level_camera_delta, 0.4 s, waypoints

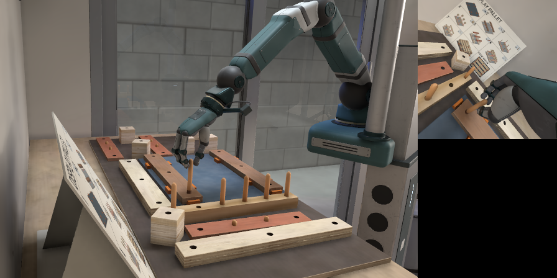R -31 289 936, -4 100 -1, -83 -4 -56, 15, tips 15 31 124, 24 64 125, 6 60 125. Base. Camera 414, 1 24 97, 100 -5 0

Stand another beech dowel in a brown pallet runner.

R530459477500494499511t500495500i500504500m500508501 B500500500
